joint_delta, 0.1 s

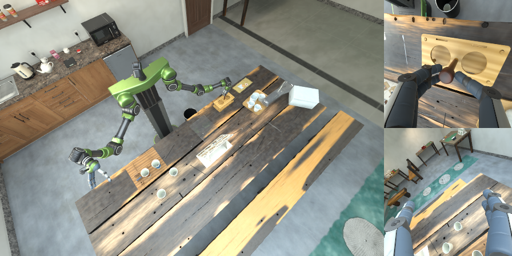R joints 58 72 87 78 -95 107, 578 -655 826, 84 -20 -51, -42 -83 -37, 126, tips 0 -75 146, 12 74 147, -12 74 147. L joints 71 45 49 -9 -72 -157, 285 829 205, 1 -28 -96, -5 96 -28, 24, tips 0 21 144, 12 -19 146, -12 -20 146. Torso joints 731. Base. Camera 1106 -255 1850, -39 25 -89, 63 77 -6

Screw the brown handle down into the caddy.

Rt500500500i500500500m500500500 L498500506463476598499t500500499i500500500m500501499 B500500500
